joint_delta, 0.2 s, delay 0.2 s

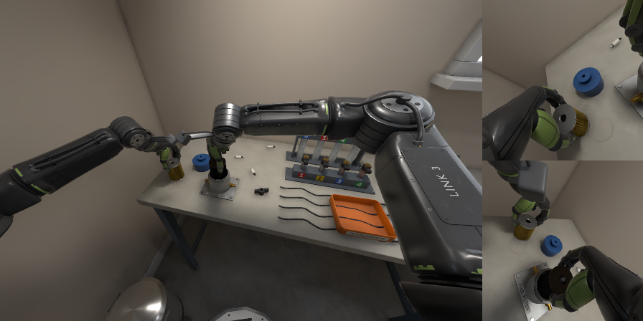R joints 107 17 -101 94 72 -65 67, 531 31 975, -1 -1 -100, 95 30 -1, 50, tips 15 13 124, 24 77 125, 6 78 125, -10 40 59, -21 40 54. L joints 84 45 -80 90 66 -65 34, 601 208 925, -1 1 -100, -97 23 1, 49, tips 15 -14 124, 23 -79 125, 6 -78 125, -9 -40 60, -21 -40 54. Torso joints 358. Base. Head -6 40. Camera 109 -7 1336, 76 -8 -65, -10 -99 0

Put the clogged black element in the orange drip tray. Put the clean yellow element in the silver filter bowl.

R563503556461589442428486t501517498i499491499m500491498r500501498l500501498 L563478529503538421504485t500483497i499508499m500511497r500499497l500500499
